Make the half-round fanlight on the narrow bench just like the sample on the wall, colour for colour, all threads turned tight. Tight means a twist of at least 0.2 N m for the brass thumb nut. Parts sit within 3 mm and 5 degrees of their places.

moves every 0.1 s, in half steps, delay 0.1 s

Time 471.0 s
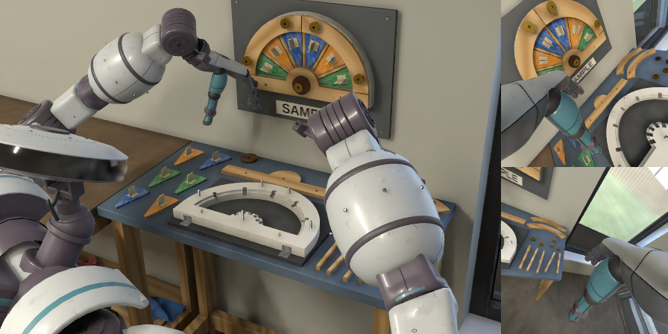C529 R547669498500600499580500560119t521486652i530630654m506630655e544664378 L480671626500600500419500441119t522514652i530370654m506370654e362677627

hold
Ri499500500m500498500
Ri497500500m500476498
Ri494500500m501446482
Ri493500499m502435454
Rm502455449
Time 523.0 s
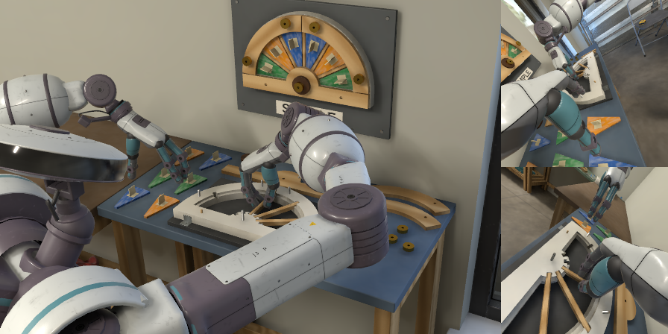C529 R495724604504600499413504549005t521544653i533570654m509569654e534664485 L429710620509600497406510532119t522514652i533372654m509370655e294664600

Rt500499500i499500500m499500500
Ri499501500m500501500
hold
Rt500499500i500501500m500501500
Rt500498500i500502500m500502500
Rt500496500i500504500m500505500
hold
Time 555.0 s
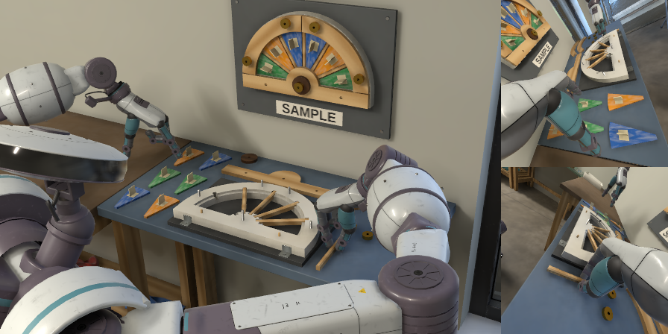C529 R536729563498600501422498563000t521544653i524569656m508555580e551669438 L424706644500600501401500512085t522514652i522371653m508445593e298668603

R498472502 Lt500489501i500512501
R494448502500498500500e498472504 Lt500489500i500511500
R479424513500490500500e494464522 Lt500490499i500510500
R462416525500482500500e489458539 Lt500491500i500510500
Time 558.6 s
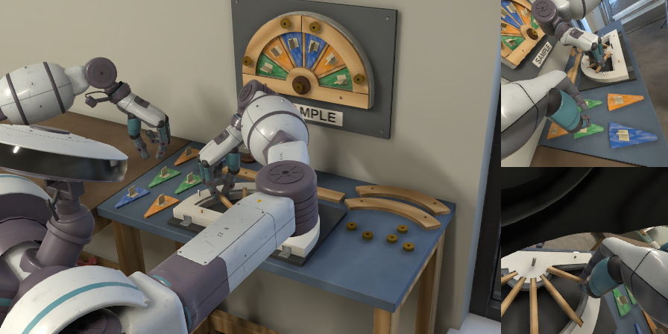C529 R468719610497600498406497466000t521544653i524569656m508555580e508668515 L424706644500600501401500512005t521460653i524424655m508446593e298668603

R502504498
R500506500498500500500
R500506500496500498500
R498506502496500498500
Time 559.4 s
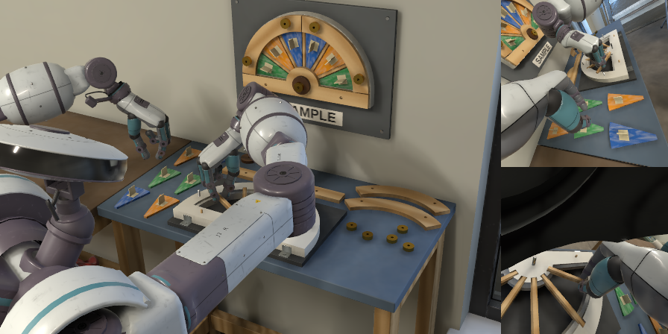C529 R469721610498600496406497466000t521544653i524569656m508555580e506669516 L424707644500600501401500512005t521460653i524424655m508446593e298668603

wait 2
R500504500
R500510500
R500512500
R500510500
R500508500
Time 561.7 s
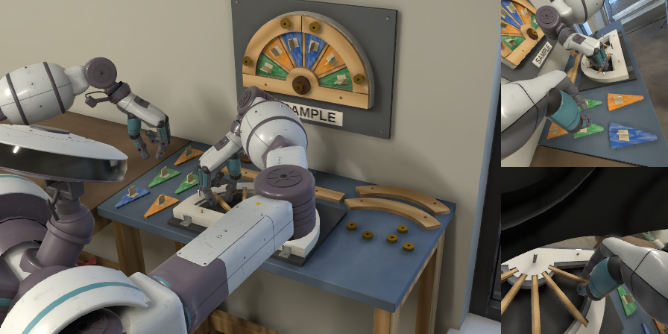C529 R469723610498600496406497466007t522538654i523577655m509554591e507670516 L424707644500600501401500512005t521460653i524424655m508446593e298668603

R502470498t500494500i499507500m500500502e500476500 L506502474498508496500
R517456491500506500500t500490500i499509500 L509510453498512494500
R538452477500516500500t500489500i499510500 L515522435499518492500
R563460462500524500500t500489500i499511500 L518532423499520492500
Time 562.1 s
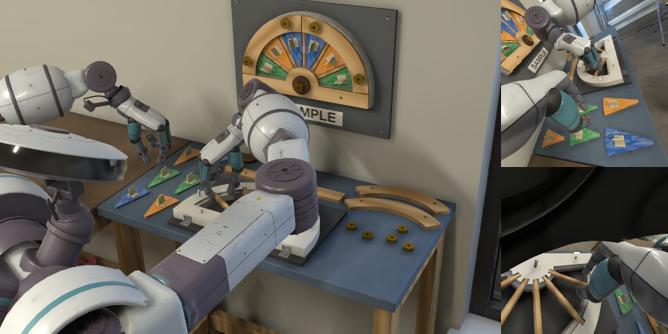C529 R470717609498600496405497469018t521531654i523585655m509554593e508667515 L426708637503600500402503518005t521460653i524424655m508446593e297667602

R584466454500530500500t500489500i499511500e578480421 L520536423497520492500
R592476449500536500500t500489500i499511500e583482412 L515536435497516492500
R596482447500538500500t500489500i499510500e581490402 L512534451496514494500
R596486445502540500500t500489500i500510500e578492397 L506530468498508496500
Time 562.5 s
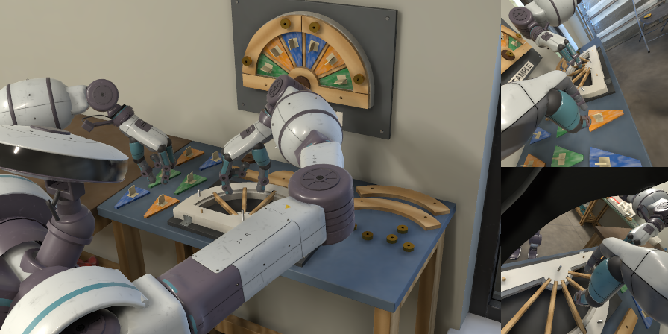C529 R487711600499600497400498491039t521517654i521599655m509554593e522663501 L429715623509600498405509530005t521460653i524424655m508446593e294666600

R598488445502540500500t500489500i500511500e570494399 L503524486498504498500
R598488445500538500500t500491500i500509500e559492404 L500516496
R598488445500538500500e551490403
R598488445500540500500e547492403
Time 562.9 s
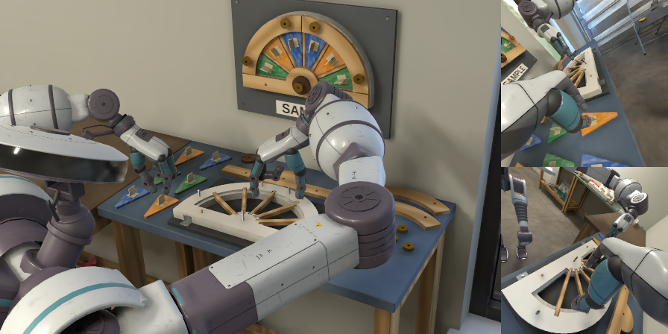C529 R505709590499600499401499515057t521506654i521611655m509554593e536661480 L430719620510599497406511533005t521460653i524424655m508446593e294666600

R598486445500540500500e539486405
R596490445500538500500
R596484447502538498500
R594490447500538498500e524490414
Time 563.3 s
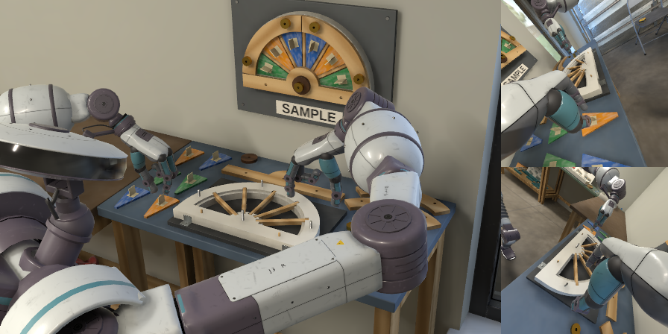C529 R527706577499600499411499545060t521503654i521613655m509554593e545659461 L430719620510599497406511533005t521460653i524424655m508446593e294665600

R598488449500540498500e520488419
R594486449500538500500e516488425
R590488450500536500500e511492427
R581492456500532498500e508492440
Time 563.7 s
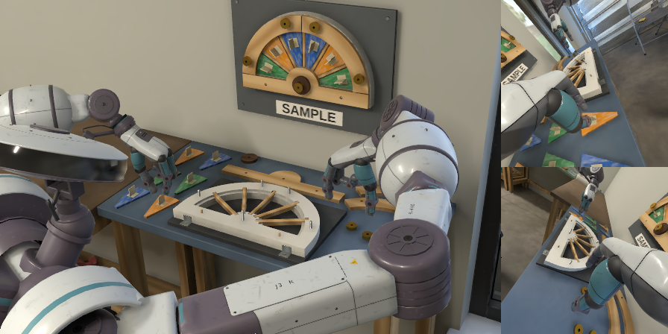C529 R547704567499600500427500568060t521503654i521613655m509554593e549657444 L430719620510599497406511533005t521460653i524424655m508446593e294665600

R571496461500530498500e506492446
R558502468500524498500e503494454
R548510473500520498500
R531518482500512500500
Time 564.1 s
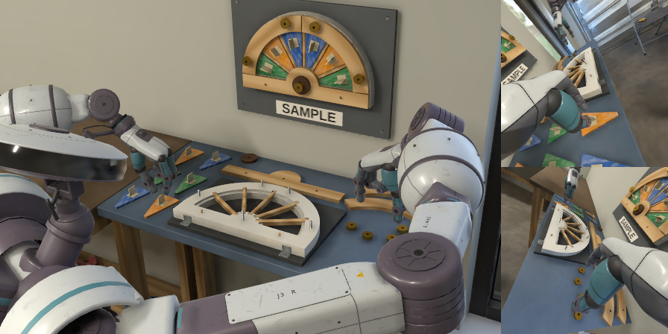C529 R561703559500600500441500581060t521503654i521613655m509554593e550656433 L430719620510599497406511533005t521460653i524424655m508446593e294665600

R517518493500506500500
R504516500
hold
R498502500
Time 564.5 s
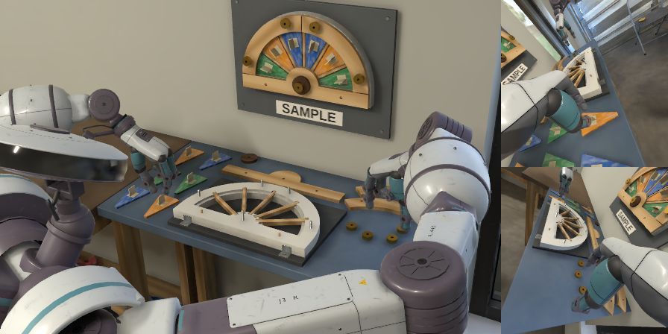C529 R564706557500600500445500584060t521503654i521613655m509554593e551657430 L430719620510599497406511533005t521460653i524424655m508446593e294665600

hold
L500500500
hold
hold
L500514504
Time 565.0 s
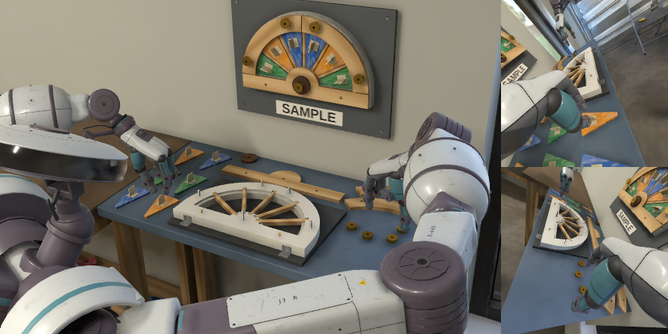C529 R564707557500600500445500583060t521503654i521613655m509554593e551658430 L430719620510599497406511533005t521460653i524424655m508446593e294665600

L500526504
L500528504
L500522502
L500516500
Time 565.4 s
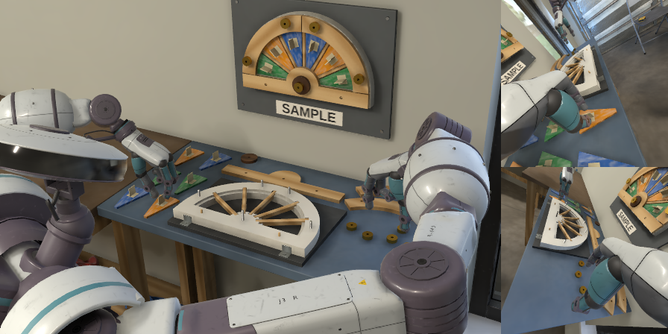C529 R564707557500600500445500583060t521503654i521613655m509554593e551658430 L430724620510599497406511533005t521460653i524424655m508446593e294666600

L500510500
L500506500
hold
hold
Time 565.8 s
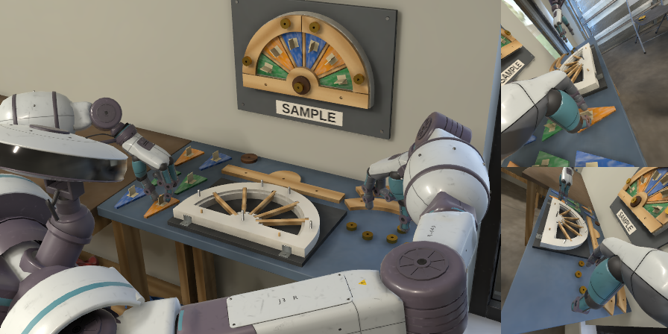C529 R564707557500600500445500583060t521503654i521613655m509554593e551657430 L430726620510599497406511533005t521460653i524424655m508446593e294666600

Lt501498500i500501500
Lt500495500i500504500
Lt500495500i500504500
Lt500495500i501505500
Lt500495500i500505500
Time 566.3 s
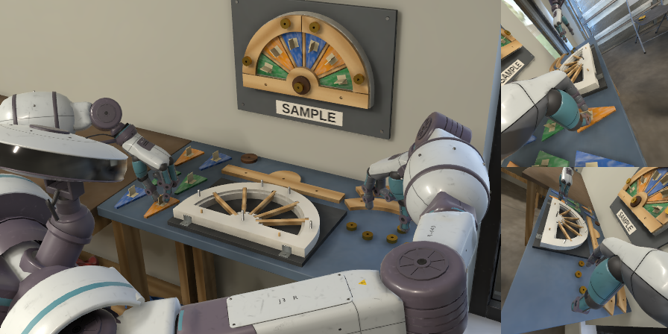C529 R564707557500600500445500583060t521503654i521613655m509554593e551658430 L430726620510599497406511533000t521455653i524428655m508446593e294666600

Lt500495500i500505500
Lt500495500i501505500
Lt501497499i501503499
L500500500t501492497i501508497m500500497
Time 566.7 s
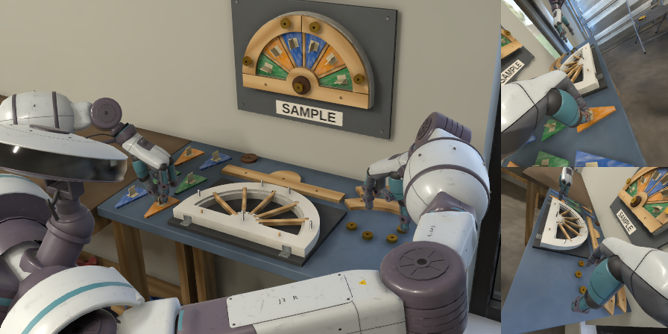C529 R564707557500600500445500583060t521503654i521613655m509554593e551658430 L430726620510599497406511533000t521451654i525432656m508446593e294666600

Lt501487495i502513495m500501496
Lt501487495i502513495m500500496
L500496500t501487495i502514495m500500496
L500478500m501500496
